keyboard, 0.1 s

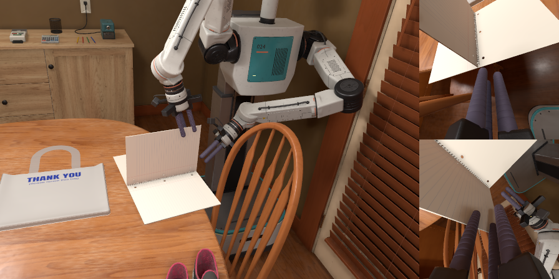R -30 587 1079, 30 95 6, -45 8 89, 33. L 39 742 1151, -66 58 -47, -44 21 87, 16. Camera 1534, 4 50 87, 100 -8 0

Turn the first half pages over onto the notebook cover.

R> a6 f2 w11 k2 l3
